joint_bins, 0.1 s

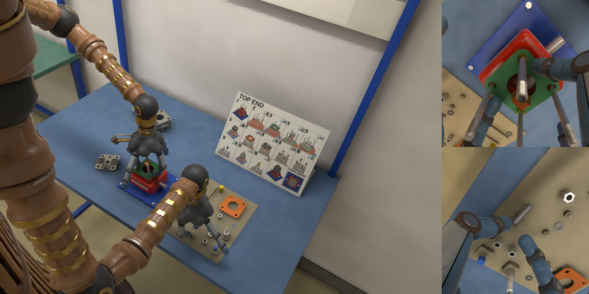R joints -79 -19 57 101 17 -90 8, 477 -219 54, 0 1 -100, 97 26 0, 20, tips 0 -20 179, 146 0 157, 0 20 179, -146 0 158. L joints 40 59 -123 102 55 -69 7, 471 78 107, -8 -3 -100, -34 94 0, 66, tips 0 43 178, 116 0 177, 1 -42 178, -117 0 176. Torso joints 693. Base. Camera 73 -745 1108, 49 52 -69, 78 -62 9

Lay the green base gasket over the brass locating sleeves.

128 128 128 128 128 128 128 26 128 128 128 128 128 128 128 128 128 128 128 128 128 128 128 128 128 128 128 67 128 128 128 129 128 127 128 127 129 127 128 128 128 128 128 128
